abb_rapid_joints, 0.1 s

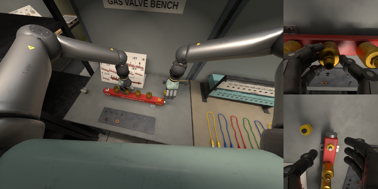R joints 107 28 -127 103 -58 9 -19, 517 -168 178, -1 1 -100, -100 -2 1, 56, tips 0 -37 145, 23 36 147, 0 36 147, -23 36 147. L joints 98 20 -127 87 -56 9 -125, 561 137 122, 0 0 -100, -23 -97 0, 37, tips 0 24 144, 23 -22 146, 0 -30 147, -23 -14 144. Torso joints 897. Base. Head 2 57. Camera 126 2 750, 54 2 -84, 4 -100 0
T_ROB_R: MoveAbsJ [107.2,28.3,-127.1,103.0,-58.5,9.1,-18.8], vmax, fine, tool0;
T_ROB_R: g_MoveTo 55.7;
T_ROB_R: Set_thumb [0.0,-37.1,145.0];
T_ROB_R: Set_index [23.0,36.0,146.6];
T_ROB_R: Set_middle [0.0,36.3,147.0];
T_ROB_R: Set_ring [-23.0,35.6,146.7];
T_ROB_L: MoveAbsJ [98.1,19.8,-126.5,87.2,-56.4,8.9,-125.3], vmax, fine, tool0;
T_ROB_L: g_MoveTo 37.0;
T_ROB_L: Set_thumb [0.0,24.4,143.7];
T_ROB_L: Set_index [23.0,-22.4,146.1];
T_ROB_L: Set_middle [0.0,-30.3,147.0];
T_ROB_L: Set_ring [-23.0,-13.8,143.8];
Set_torso [897.0];
Set_base [0.0,0.0,0.0];
Set_head [2.5,57.0];

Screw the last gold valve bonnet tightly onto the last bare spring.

T_ROB_R: MoveAbsJ [107.2,28.3,-127.1,102.9,-58.5,9.2,-18.8], vmax, fine, tool0;
T_ROB_R: g_MoveTo 55.8;
T_ROB_R: Set_thumb [0.0,-38.2,145.0];
T_ROB_R: Set_index [23.0,36.0,146.0];
T_ROB_R: Set_middle [0.0,36.5,147.0];
T_ROB_R: Set_ring [-23.0,35.9,146.8];
T_ROB_L: MoveAbsJ [98.3,20.1,-126.6,87.2,-56.0,8.8,-126.2], vmax, fine, tool0;
T_ROB_L: g_MoveTo 23.9;
T_ROB_L: Set_thumb [0.0,21.4,142.7];
T_ROB_L: Set_index [23.0,-20.9,145.6];
T_ROB_L: Set_middle [0.0,-27.8,146.5];
T_ROB_L: Set_ring [-23.0,-13.5,143.7];
Set_base [0.1,-0.1,0.0];
